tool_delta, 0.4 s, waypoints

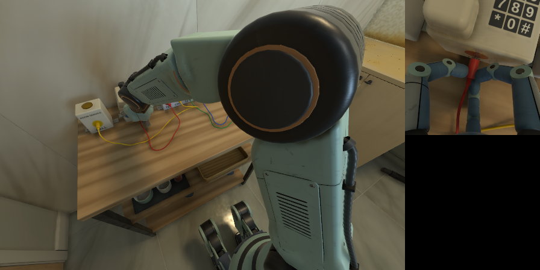R -264 427 442, -39 80 46, 91 26 33, 7, tips 0 -15 132, 6 8 130, -7 7 129. Base. Camera 460, 0 78 63, 100 0 0

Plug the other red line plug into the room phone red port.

R504498499502508500493t500509495i495492495m506494496 B500500500
